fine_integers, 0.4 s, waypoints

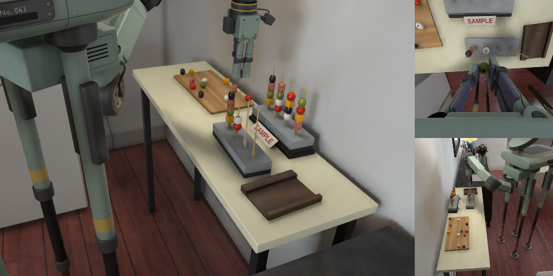R 530 -203 244, 0 0 -100, -52 -86 0, 20. Base. Camera -249 -710 598, 67 52 -53, 63 -78 4
52951,-20294,24354,-30252,8414,-53,2024,0,0,0

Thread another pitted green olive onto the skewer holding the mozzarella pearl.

53042,-20516,23967,-30247,8386,-29,2007,-1,-4,-1
